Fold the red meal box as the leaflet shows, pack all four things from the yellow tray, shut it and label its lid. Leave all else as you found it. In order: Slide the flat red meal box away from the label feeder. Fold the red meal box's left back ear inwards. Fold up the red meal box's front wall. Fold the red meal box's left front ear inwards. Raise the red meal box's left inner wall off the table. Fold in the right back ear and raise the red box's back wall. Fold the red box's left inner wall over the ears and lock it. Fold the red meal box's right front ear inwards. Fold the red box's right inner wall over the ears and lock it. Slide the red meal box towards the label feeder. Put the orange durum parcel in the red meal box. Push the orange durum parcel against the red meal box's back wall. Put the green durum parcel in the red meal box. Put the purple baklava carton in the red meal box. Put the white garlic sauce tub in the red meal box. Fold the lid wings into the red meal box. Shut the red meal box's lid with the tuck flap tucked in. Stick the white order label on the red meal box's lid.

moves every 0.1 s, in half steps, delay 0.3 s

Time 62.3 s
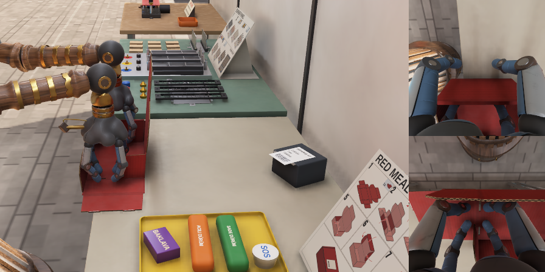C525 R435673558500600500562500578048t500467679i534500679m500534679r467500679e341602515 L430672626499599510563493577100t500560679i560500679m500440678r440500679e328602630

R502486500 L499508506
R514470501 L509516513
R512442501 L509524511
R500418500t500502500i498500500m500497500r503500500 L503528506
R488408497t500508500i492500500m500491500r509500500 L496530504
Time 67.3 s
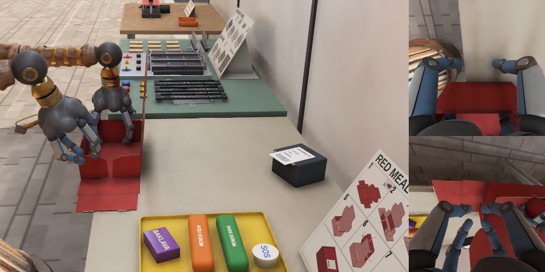C525 R425651543539588526542458580036t500472679i528500679m500528679r472500679e303596495 L429675627499600505564496577100t500560679i560500679m500440679r441500678e326602631

R478520458500498454500
R476534462506500457500
R473548466510500461500
R473552466513500463500 Lr482503503
R475554466513500465500 Lm493501501
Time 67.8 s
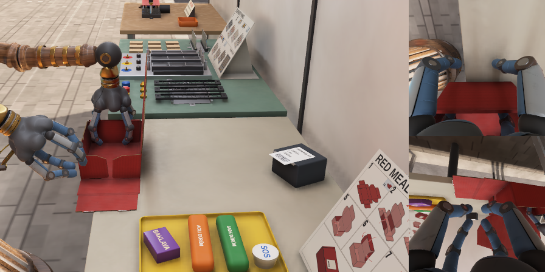C525 R420653530573563526519445581036t500472679i528500679m500528679r472500679e276581485 L429674627500600506564496577100t500560679i560500679m499440679r440500679e326602631

R477558468513500465500
R481558472513498465500
R486554473513494467500
R498546476512482473500e579532469 Lm493500501
R510540479510472479500e589532466
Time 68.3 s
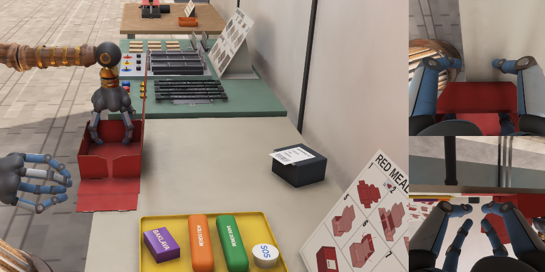C525 R414666521589531533497433574036t500472679i528500679m500528679r472500679e276576471 L429674627500600506564496577100t500560679i560500679m499441679r440500679e326602631

R514538481510468481500e596534475 Lr481503502
R515534485509470483500e595532487
R515526489507474487500e590526496
R512516495505484493500 Lm494500501
hold
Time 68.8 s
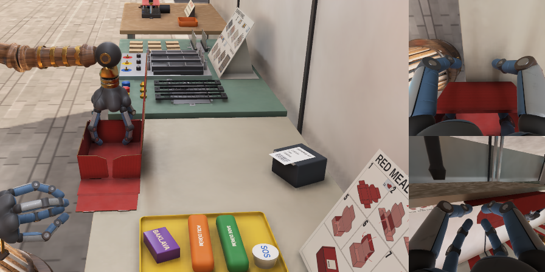C525 R413677515584505554465429561036t500472679i528500679m500528679r472500679e299585463 L429674627500600506564496577100t500560679i560500679m499441679r441500679e326603631

Lm494500502
hold
hold
Lm494499502
Lr480502503
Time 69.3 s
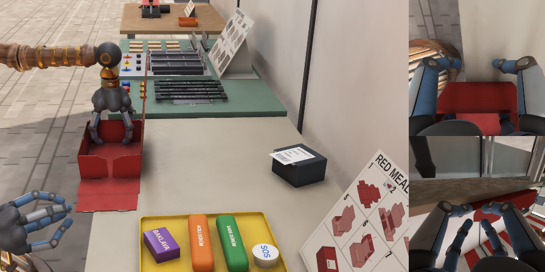C525 R415680514578500562456429555036t500472679i528500679m500528679r472500679e312588463 L429675627500600506564496577100t500560679i560500679m500441678r441500679e326602631

R504502504
hold
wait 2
R520500516
R539500531
R548500538 Lr479502503
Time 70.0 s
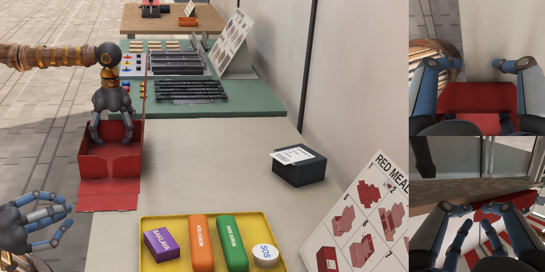C525 R415680514578500562456429555036t500472679i528500679m500528679r472500679e312588463 L429675627499600506563496577100t500560679i560500679m500441679r441500679e326602631

R543500534t500503500i497500500m500497500r503500500 Lm494498502
R528500524t500508500i492500500m500492500r509500500
Rt500512500i488500500m500488500r512500500
R500502502t500512500i488500500m500488500r512500500
Rt500504498i494500497m500494497r506500497
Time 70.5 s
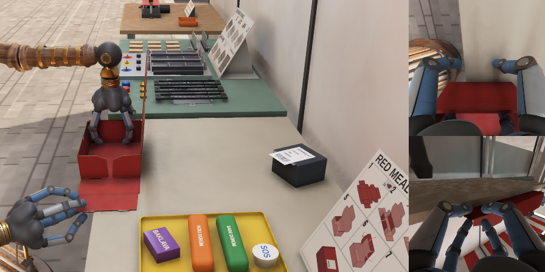C525 R424680521578500562456429555035t500473679i527500679m500527679r472500679e317591467 L429675627499600506563496577100t500560679i560500679m500440679r441500679e326602631

Rt500511494i483500491m500483491r517500491
R502500502498500500500t500512493i482500489m500482489r519500489 Lr479503503
R502496502494500499500t500515492i479501488m500479488r522500487
R500492502486498499500t500519489i474501483m500474483r527499482
R500480504466498497500t500517489i476501484r525499483
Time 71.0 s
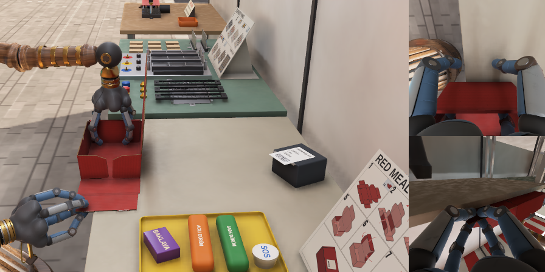C525 R425680522578500562456429555008t500486677i514500677m500513677r487500677e317592467 L429675627499600506563496577100t500560679i560500679m500440679r441500679e326602631

R501468508447498495500t500516490i478501485m501477484r524499484
R499464512439498495500t500514491i480501487m501479486r522499486
R499464516437496496500t500513492i481501488m502480488r520499487 Lr478503502
R500468520438496498500i482501489m502481488r519499488
R500470526438496498500t500513493i483501490m502482489r519499489
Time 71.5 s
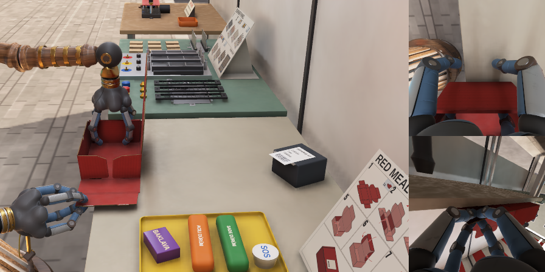C525 R425676522578513561454446571004t500488677i511499676m499511677r488500677e308586461 L429675627499600506563496577100t500560679i560500679m500440679r441500679e326602631

R501474530438494500500t500513493i484502490m502483490r518500489 Lm495498501
R501478532438494502500t500512493m502484490r517500490
R501482534438494502500i485502491m502485491r516500490 Lm495497502r478503503
R501484538438494504500t500511493i486502491m502486491r515499491e520512504 Lr478503503
R502488540438496506500t500510494i487502492m503486492r514499492e532524515
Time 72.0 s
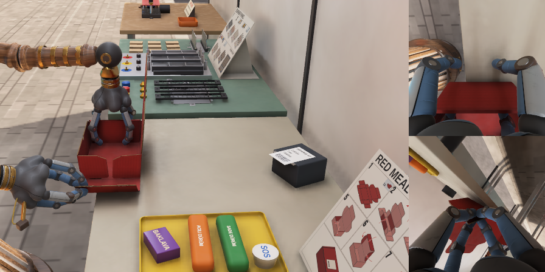C525 R424668526577544546451496587004t500487678i511499677m499511677r488500677e294578456 L429675627499600506563496577100t500560679i560500679m499441679r440500679e326602631

R502494540436496508500i488502492m503487492e543536526
R502498542437498510500t500509495i488502493e552546543
R502498542439500512500r513498493 Lm496497502
R502488544443502511500
R500476548447502511500
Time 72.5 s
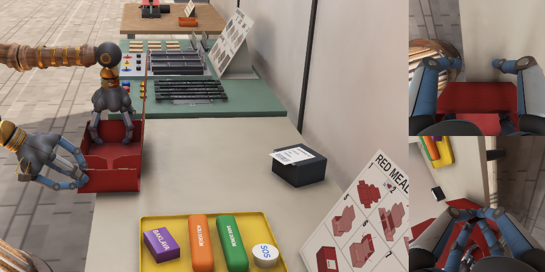C525 R424664533574565515447543573005t500488677i512499677m499512678r488500677e299582458 L429675627499600506563496577100t500560679i560500679m499440679r440500679e326602631

R501460550457502510500
R499450556467504507500
R500452562472502503500
R498460570476500500500i488503493m503487492r512497493
R497472577480500500500 Lr478504503
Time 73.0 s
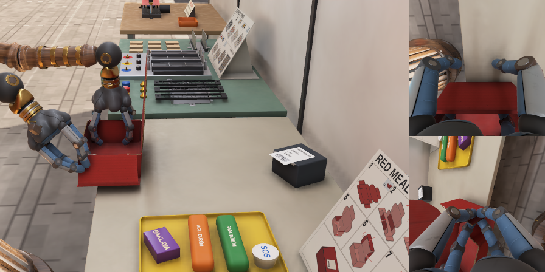C525 R423658543569570480443569544005t500488677i512499677m499512678r489501677e313594475 L429675627499600506563496577100t500560679i560500679m499440679r440500679e326602631

R497482577484502499500t500506497i491502495m503490494r509497495 Lm497497502
R498490562488500501500t500502499i497501498m501497498r503499498
R500496544492500501500t500499500i501500500m500501500r499500500
R500498526t500498500i501500500
R495494514t500498500i502500500m500501500r498499500
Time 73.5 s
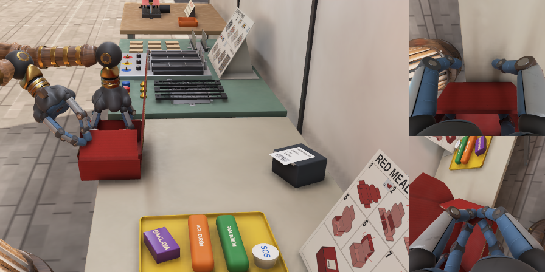C525 R421647560568564465444577529005t500488677i512499677m500512678r488501677e324601494 L429675627499600506563496577100t500560679i560500679m499440679r440500679e326602631

R474474518t500498499i502500499m500501499r498499499 Lr477505503
R452456526t500494500i506500500m500505500r494499500
R454460526t500492500i509500500m500508500r491499500 Lm497498502
R470474519t500493501i507501501r492499501 Lm497498503
R487488509t500496501
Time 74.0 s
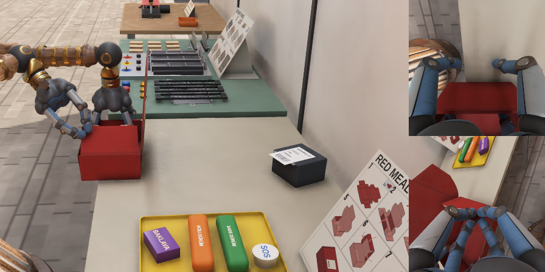C525 R418644567568563462443578527010t500485678i515499678m499515678r486501678e328602499 L429675627499600505563496577101t500560679i560500679m500440679r440499679e326602631

Rm501503501 Lm498498503
Ri501500501r499500501
Lm497498502r482504502
Lr485504502
Lm496498501r488503502
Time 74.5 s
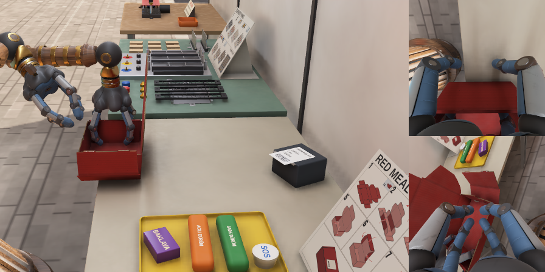C525 R411637572568563463443578527027t500477678i523500678m500523678r477500678e328602501 L429674627500600505563496577100t500560679i560500679m500440679r436501680e326602631

Lr491503502
R500500498 Lm495499501r495503501
Lm494499501r499503501
Lr502502501
Lm493499501r506501501
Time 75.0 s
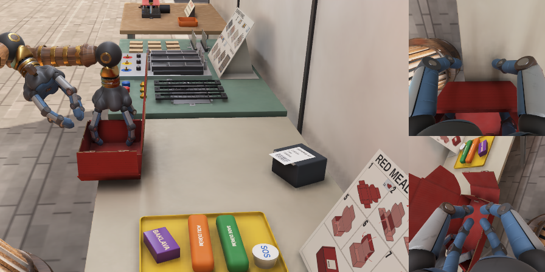C525 R411637571568563462443578527028t500476679i524500679m500524679r476500679e328602501 L430674627501600505563496577101t500560679i560500679m502439679r428501680e326602631

Lr508501501
Lm492500501r511500501
Lm491500501r513500501
Lm490500501r515500500
Lr516499500
Lr515499500
Lm494500502r514499500
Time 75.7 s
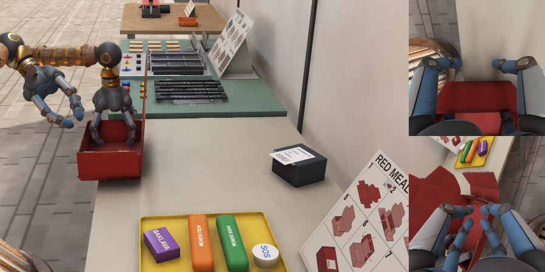C525 R411637571568563462443578527028t500476679i524500679m500524679r476500679e328602500 L430675627501600505563496577101t500560679i560500679m501439678r431502680e326602631

Lm496500502r511498500
Lr509498500
Lm498499503r506498501
R504500496504500504500t500497500i504500500m500504500r497500500 Lm499498503r504498501
R520498474526498518500t500491500i509500500m500509500r491500500 Lm500498503r502498501
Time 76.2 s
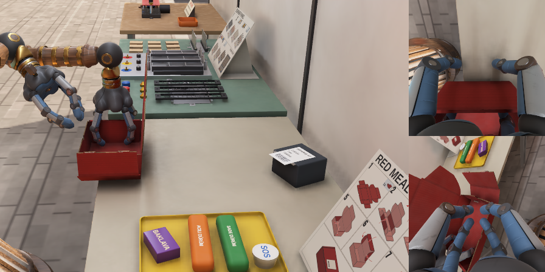C525 R411637571568563462443578527028t500476679i524500679m500524679r476500679e328602500 L430675627500600505563496578099t500560679i560500679m496441678r444501678e327602631

R534494451547496532500t500486500i514500500m500514500r486500500 Lm501498503r501498501
R537490444553496533500t500483500i517500500m500517500r483500500 Lm502498503r500498501
R535490447549498530500t500483500i518500500m500518500r482500500 Lm503498503r499498501
R532492451547498528500t500483500i519500500m500519500r481500500 Lr497497501
R532494455545496528500t500484500i518500500m500518500r482500500e476492480 Lm504497503r496497502
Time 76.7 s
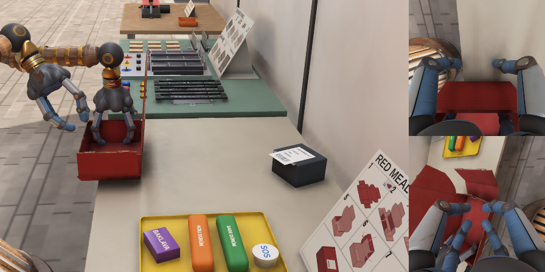C525 R416637565557580480431559542049t500465679i534500679m500534679r466500679e323600494 L430675627499600505563496578099t500560679i560500679m496441678r445501678e327602631

R532494457545496528500t500489500 Lm505496503r495497502
R530496455545498528500 Lr494497502
R532498453543498528500 Lm506496503r493497502
R535504443542500524500 Lm507496503r492497502
R539512420540506520500 Lm508495503r491497502
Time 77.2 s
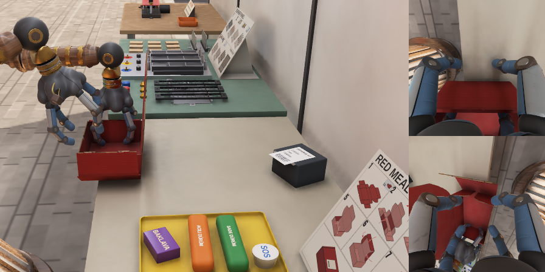C525 R424636553532593520419516557098t500441679i558500679m500559679r442500679e315598487 L430675627499600505562497578099t500560679i560500679m496441679r445501678e328602631

R541518398537512515500 Lr490497502
R544524388533514509500 Lm509495503r489497502
R537542402525514506500 Lm510495502r488497502
R524566438516512505500 Lr487497502
R512582477510510501500 Lm511495502r487497502
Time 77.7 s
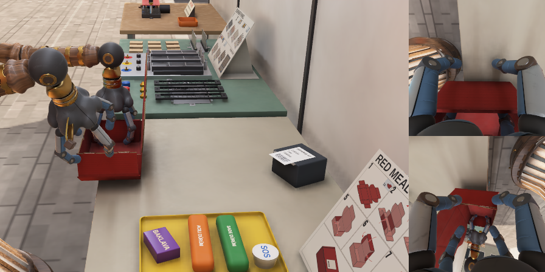C525 R434639531517583554423478560100t500440679i560500679m500560679r440500679e319600494 L430675627499600505562497578099t500560679i560500679m496441679r445500678e328602631

R505580508506508499500 Lm511495503r486497503
R495558537506508497500 Lm511495503
R490526565506510495500 Lm512495503r487498503
R488502583507510493500
R486494590509510493500 Lr488499502
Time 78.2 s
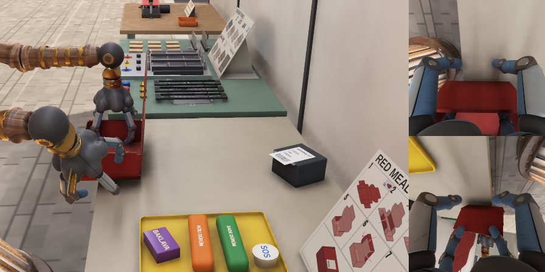C525 R439657521521574564429466562100t500440679i560500679m500560679r440500679e324601497 L431675627499600505562496579100t500560679i560500679m498441678r442499678e327602631

R484492588509512493500 Lm512494502
R483488582509516491500
R483480576507516491500 Lm513494502
R482476570507512493500m499501501 Lr492500502
R485480558500510498500 Lr493500502
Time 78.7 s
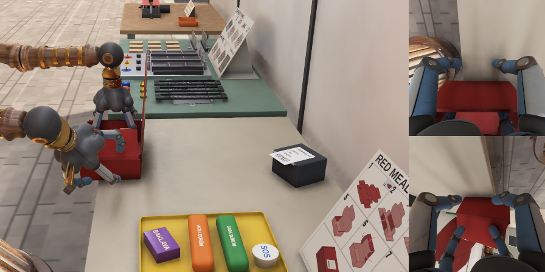C525 R437657543532567567434465567099t500440679i560500679m500559678r440500679e313599494 L431675627500600505561496579100t500560679i560500679m499441679r438499679e327602631

R492490541484514501500 Lr495500502
R497496528472518505500m500502501 Lr496500502
R500498520464520505500 Lm512493502r497500502
R503500516460522506500m501502500 Lr498500502
R503504514459522508500 Lr499501502
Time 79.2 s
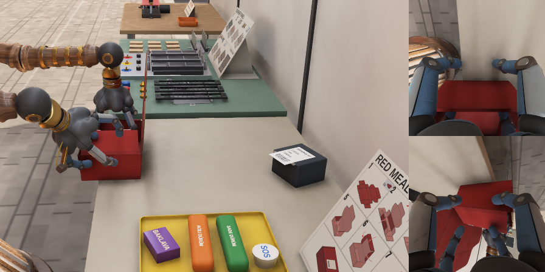C525 R434653557542569559443470576099t500440679i560500679m499559679r440500679e304596493 L431675627500600505561496579100t500560679i560500679m500441679r435499679e327602631

R505508512457524508500 Lr500501502
R507508511455524510500m501500500 Lr501501501
R507510509453524512500 Lr501501501
R507512507451526513500 Lr502501501
R507514505451524509500 Lr503502501
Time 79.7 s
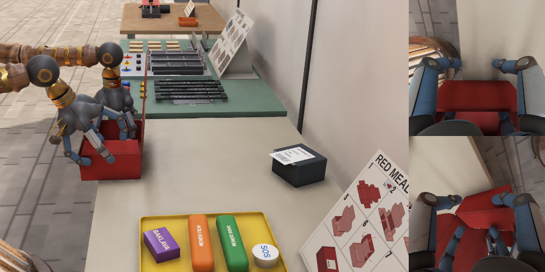C525 R435655559545587520462498593101t500440679i560500679m500561679r440500679e309599499 L431675626501600505562496579100t500560679i560500679m500441679r436499679e327602631

R502516502452518500500m500499500 Lr504502501
R499520494455512488500m500498500 Lm511493502r504502501
R494526480473510470500 Lr505502501
R491532471493510463500
R491538473498516474500m500498500 Lr506503500
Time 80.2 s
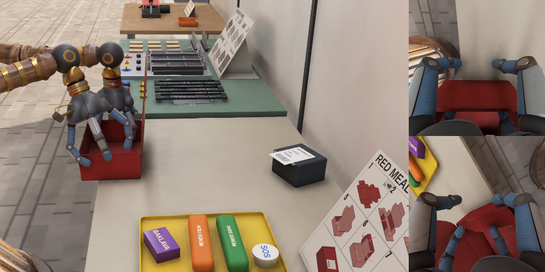C525 R436658559540587473480537591101t500440679i560499679m501561679r440500679e328602510 L431675626500600505562496579100t500560679i560500679m501440679r437499679e327602631

R496538478497518488500m500498500 Lm510493502
R502524482 Lr508502500
R504512474m502494500 Lr509502500
R503506468496500502500m504492500 Lr509502500
R505504463496500502500m505488500
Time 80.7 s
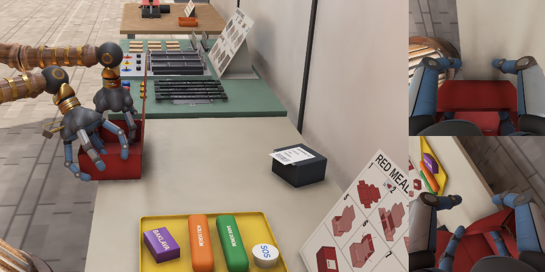C525 R436666553554575461500545589104t500440679i560500679m497564679r440500679e325602508 L431675626500600505562496578101t500560679i560500679m504439679r436500679e327602631

R505506463494500503500m506483499
R505506467494500503500m507479499 Lm499498503
R504506474m507477498 Lm497500503r499502501
Rm507474498 Lm496501503r498502501
Rm508471497 Lm495502503r497502502
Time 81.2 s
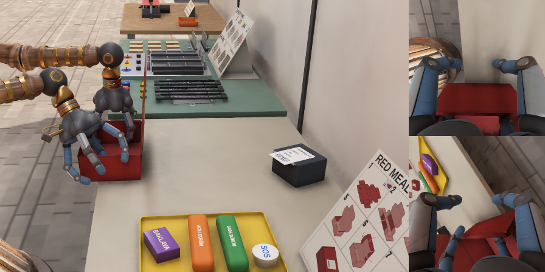C525 R436666549554576464498544590113t500440679i560500679m497572679r440500679e322602506 L430675627498600505562497578105t500560679i560500679m509435678r446500678e328602631

Rm508469496 Lm495503503r497502502
Rm508467495 Lm497504502r496502502
Rm508466494 Lm496505502
Rm508466493 Lm495506502r495503502
Rm506469493 Lm494507502r496503502
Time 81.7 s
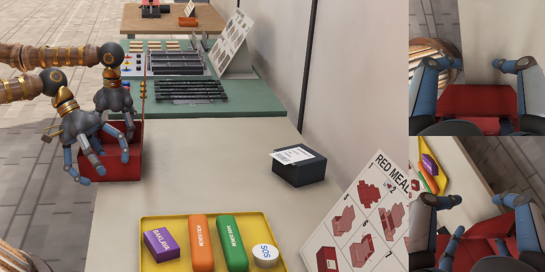C525 R437666548554577465498543590111t500440679i560500679m498570680r440500679e321601505 L430675627498600505563498578105t500560679i560500679m506435679r444500678e328602630

Rm504472493 Lm494508502r496504502
Rm502474494 Lm493508501r496504502
Lm492509501
Rm500479495 Lm491509501r496504502
R501500488m499480495 Lm490510500
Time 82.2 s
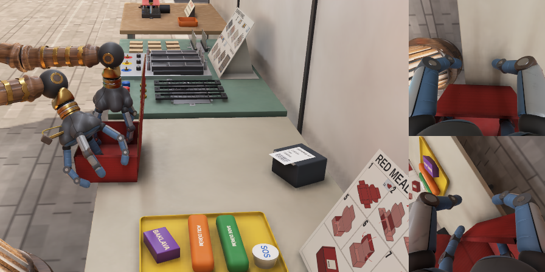C525 R437666547553576463498545589096t500440679i560500679m505556678r440500679e321601505 L430675627498600505563498577104t500560679i560500679m505436679r441499678e328602630

R503500484m499481495 Lm489510500r497505502
R502500480m498482496 Lm489511500r497505503
R502498478m498482496 Lm491510500r498505503
R502498476m498481496 Lm491510500
R504500474m499481495
R504500474m500479495 Lr500505502
